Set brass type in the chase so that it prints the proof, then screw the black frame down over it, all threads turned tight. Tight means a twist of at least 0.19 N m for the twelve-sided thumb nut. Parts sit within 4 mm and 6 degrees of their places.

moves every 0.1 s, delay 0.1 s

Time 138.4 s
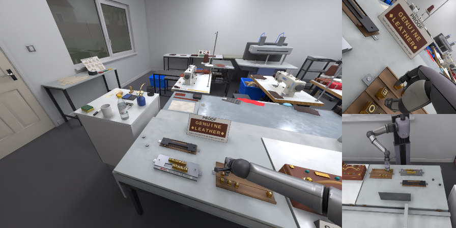C535 R574654338500600500531500595020t513517605i513562605m505536562r492534555e604578258

R494520501t500506500
R494522501i500495500
R496516501t500505500i500493500
R498508500t500505500i500492500
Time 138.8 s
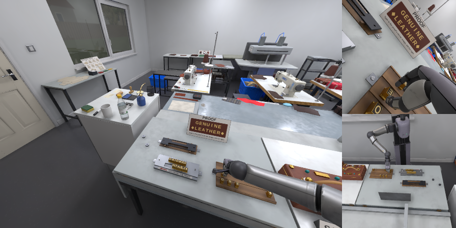C535 R572660338500600500531500595012t513522605i513559606m505536562r492534555e603579261

Ri500494500
Rt500505500i501492500
Rt500505500
R499500500500499500500t500504499i501494498
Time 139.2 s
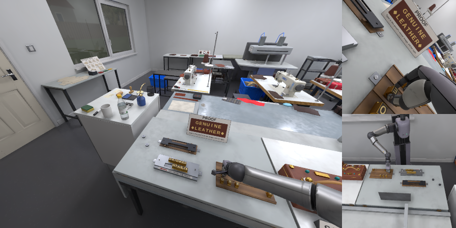C535 R572661338500600500531500595005t513526605i513552607m505536562r492534555e603579262

Rt501508497i502490496m500500498r500500498
Rt501510496i502489495m500500497
Rt501512496i502489496r500500497
Ri501489497m500500497
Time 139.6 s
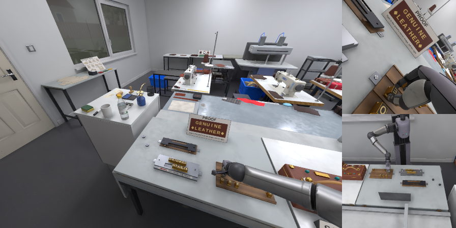C535 R572661338500600500530500595004t513526605i514550605m505537560r492534554e603579262

R499496500t501511497r500500498
R499485500
R496471500500501500500m500500497r500500498
R479464503
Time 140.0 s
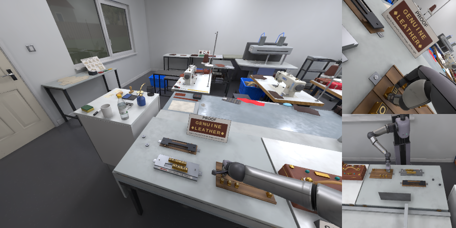C535 R572659338500600500530500595004t513526605i513550606m505537558r492534551e603578261

R458464506e491489516
R437475510m500500498r500500498
R424486513
R418495514
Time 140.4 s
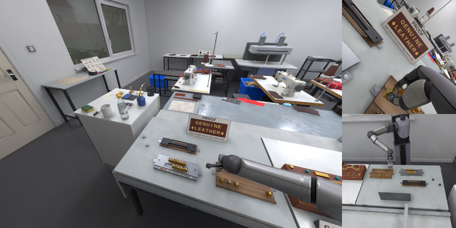C535 R559649341500600500531500595004t513526605i513550606m505537555r492534549e598574270

R415498513m500501498r500501499
R415499513e445500552
R414499513
R415499513
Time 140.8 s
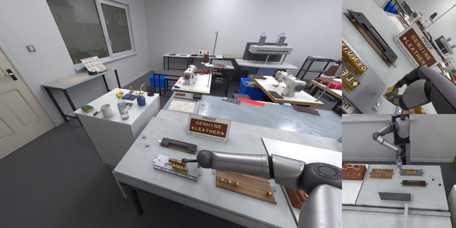C535 R533649345500600500531500595005t513526605i513550606m505538553r492535548e581573287

R416500512r500501499
R425507510e438511528
R438515508e447516520
R460522505e464520512
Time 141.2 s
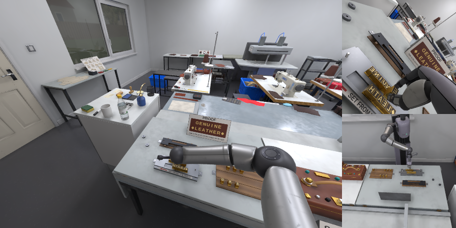C535 R507650349500600500531500595005t513526605i513550606m505538553r492536547e561576297

R479523503
R492517501
R498509499
hold
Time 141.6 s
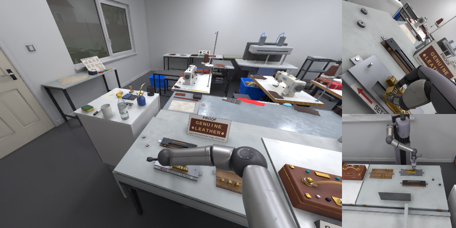C535 R500656351500600500531500595005t513526605i513550606m505538553r492536547e555580299

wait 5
R500499499
hold
hold
R501499498
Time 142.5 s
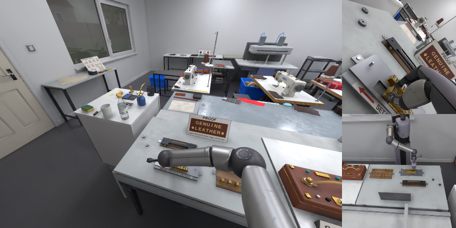C535 R500657351500600500531500595005t513526605i513550606m505538553r492536547e555580299

R502500497502501500500
R502502497
R502504498
R501506498
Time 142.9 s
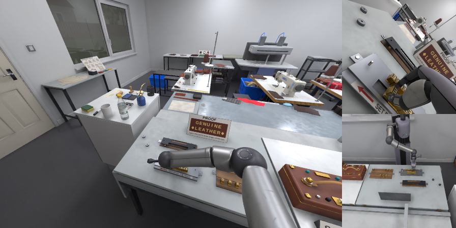C535 R501658350500600502532498595005t513526605i513550606m505538553r492536547e556581299

R501506498500500499500
R502505498
R502503498
Rt503511497
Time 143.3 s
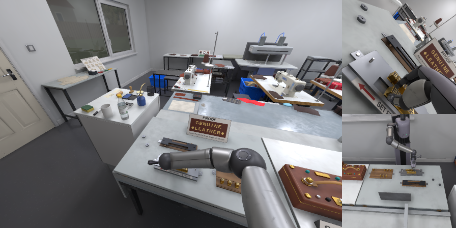C535 R501660350501600502532498595005t513526605i513550606m505538553r492536547e556581299

R501500499
hold
hold
Rt500506499i501495499
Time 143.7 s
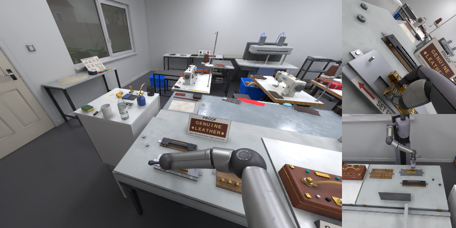C535 R502660350501600502532498595005t514526605i513550606m505538553r492536547e556581299

R500498499t499500500i500501500
R500494499t500498500i500501500
R501486499t500497500i500503500
R505475497t500496500i499503500
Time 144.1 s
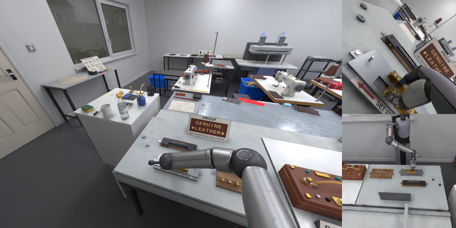C535 R502658350501600502532498595008t514524605i513552606m505538553r492536547e556580299

R513467495t499493499i499509499m500500502r500499502
R535470488t499493499i499509499m500501503r500499504e539479486
R558479481i500507499m500499504r500498505e558485476
R576489476t499498500m500499506r500499505
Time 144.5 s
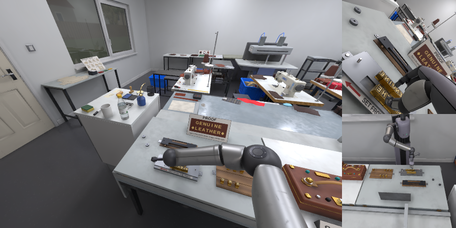C535 R511650347501600502532498595020t513517604i512561605m505538555r492534551e567574295

R584495473499500501500m500499506r500499504
R586497472r500500503
R586499471499499500500m500500503e568502437
R586499471r500500501e563508429
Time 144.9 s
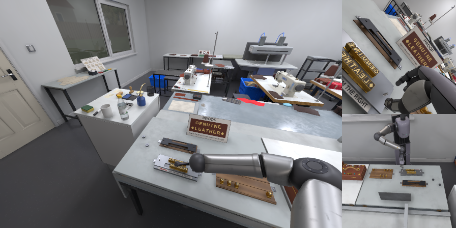C535 R539649339500600501531499595020t513517604i513562605m505537561r492534555e590573279

R586500471e555514423
R586500472499500500500e546518418
R581502473
R565511479499500500500
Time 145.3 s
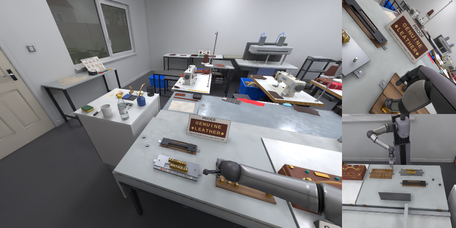C535 R566649330500600501531500595020t513517604i513562605m505537562r492534555e606578254

R544520485
R524519492
hold
hold
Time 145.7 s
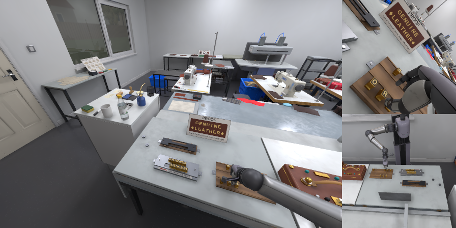C535 R578654326500600500530500595020t513517604i513562605m505537562r492534555e609581245

hold
hold
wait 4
R498500501
hold
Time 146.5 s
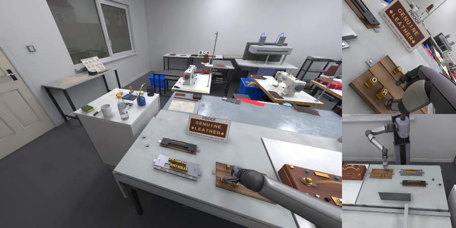C535 R578655326500600500531500595020t513517604i513562605m505537562r492534555e609582245

hold
hold
hold
R497510500t500505500i500496500
R495520501
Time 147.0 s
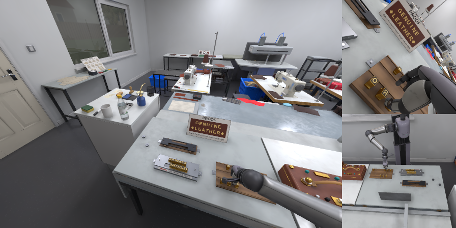C535 R578655327500600500531500595020t513517604i513562605m505537562r492534555e608581246

R495522501i500495500
R496516501t500504500i500495500
R498508500t500504500
R499503499i500495500
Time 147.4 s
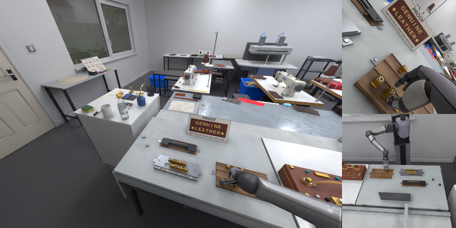C535 R577661327500600500531500595012t513522604i513557605m505537562r492534555e608581249

Rt500504500i500495500
Rt500504500i500495500
R499500500500499500500t500504500i501495500
Rt500501500i500498500
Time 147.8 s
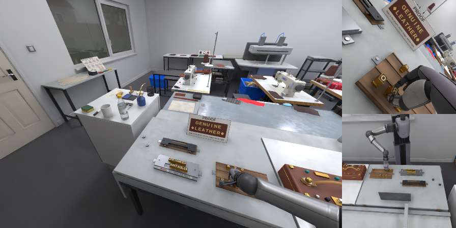C535 R577662327500600500531500595006t513526605i513552606m505537562r492534555e608581250

Rt500505498i501494498m500500499r500500499
Rt500509497i501491497m500500497r500500497
Rt501509497
R499497500t501510497i502491497m500500497
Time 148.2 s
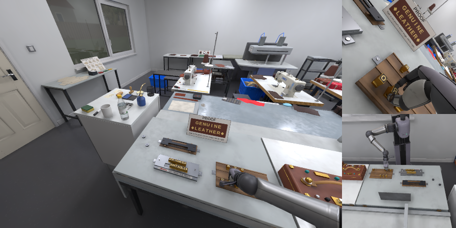C535 R577662327500600500530500595005t513526604i513551605m505537560r492534553e607581249

R499485500m500500497r500500498
R496472501500501500500r500500498
R480464505m500500497r500500498
R462464511
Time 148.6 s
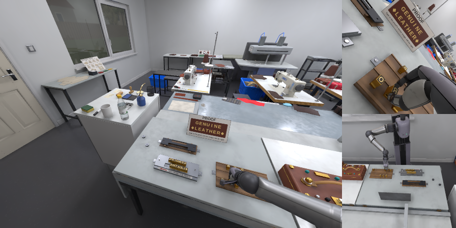C535 R576657327500600500530500595004t513527604i514551605m505537557r492534551e608580248

R442474518m500500498r500500498
R429486522m500500498
R423494524e461483570
R420498523m500500498r500501499e455489568
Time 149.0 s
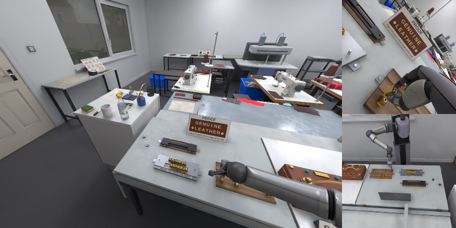C535 R559649333500600500531500595004t513527604i514551605m505537555r492534549e600574265

R419499523
R419499523
R419500523
R418499523t502509498m500501499r500501499e434504547
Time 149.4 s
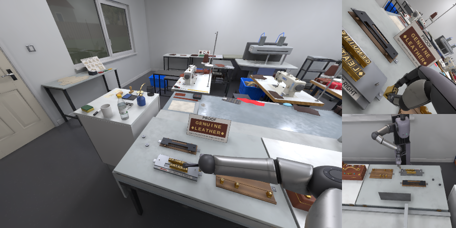C535 R534649341500600500531500595004t513527604i514551605m505537553r492535548e583572285

R418499523e432507540
R420500522e431510533
R430507519e437515525
R442515515
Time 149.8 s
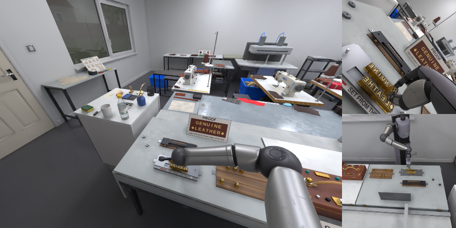C535 R508649348500600499531501595005t514527604i514551605m505538552r492536547e561574297

R463521509
R480523504
R493517501
hold
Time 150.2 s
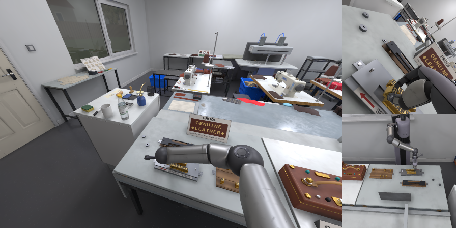C535 R497656352500600499531501595005t514527604i514551605m505538552r492536547e552580300

hold
hold
hold
hold
hold
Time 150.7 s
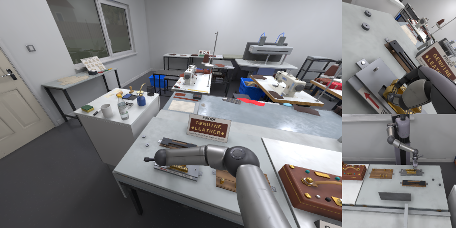C535 R496657352500600500531500595005t514527604i514551605m505538552r492536547e551580300

R500499499
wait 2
R501499498
R503501497500502499500
R504502497500503499500
R504504498
R502506498
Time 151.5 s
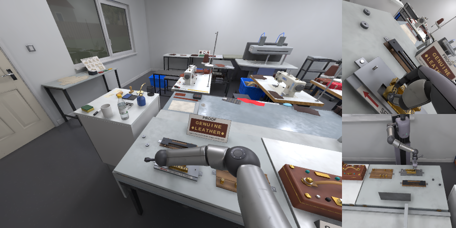C535 R497658351501600500532500595005t514527604i514551605m505538552r492536547e552580300

R502507498
R502506498
R502503498
R502501499
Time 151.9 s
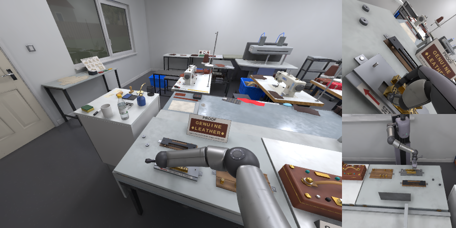C535 R498660351501600500533500594005t514527604i514551605m505538552r492536547e552581300

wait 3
Rt501508498i500493498
R500498499t500503499i500497499
R500494499t500499500i500501500
R501487499t500498500i500502500
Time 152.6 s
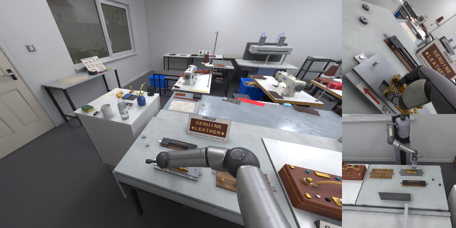C535 R499660351501600500533500594006t514526605i514551605m505538552r492536547e552581300

R504475498t500497500i500503500
R510467495t500496500i500504500e519481495
R530469490t500492500i500509500m500499504r500499503e535481490
R551478483t499494500m500499505r500499504e553483482
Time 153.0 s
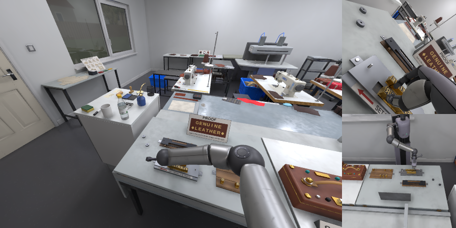C535 R501653350501600500533500594011t514522605i514555605m505538552r492536547e557576298

R569487478i499505500r500499505e566486473
R578494474i499502500m500500505r500499505e570491465
R580498473t499499500m500500505r500499504
R580499473499499500500
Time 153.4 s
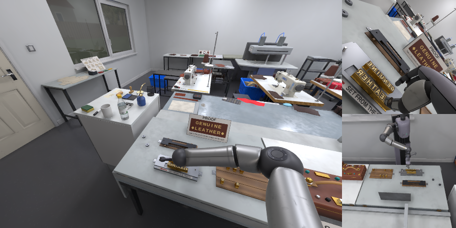C535 R522649344501600500533500594019t513517605i513561605m505537559r492534553e579572288

R580499473m500500503
R581499473r500500501
R581500473500500500500e554513428
R580500473
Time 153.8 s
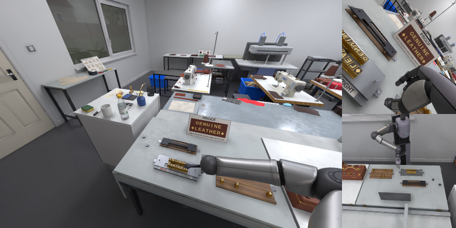C535 R549649335500600499532500595020t513517605i513562605m505537562r492533555e598573269

R580500473
R581500473500500500500
R581500473
R581500473500499500500
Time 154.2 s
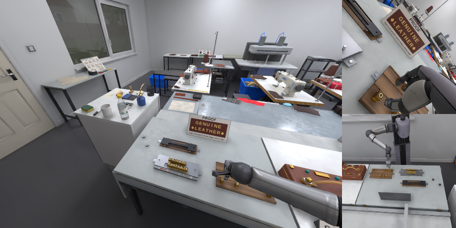C535 R575648327500600500532500595020t513517605i513562605m505537562r492533555e609581242

R581500474
R581500474
R580501474e494519454
R575503475
